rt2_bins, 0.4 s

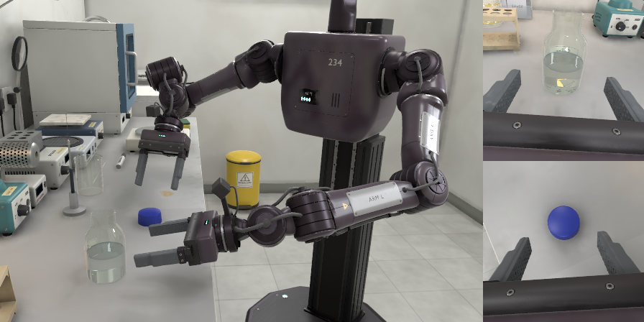R 527 -201 81, 49 23 -84, 42 -91 0, 78. L 715 -7 66, 59 -78 -20, -80 -60 0, 99. Camera 1158 529 436, -76 -58 -30, -62 79 3

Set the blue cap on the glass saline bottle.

0 145 136 99 128 128 128 74 153 96 119 128 128 128 26
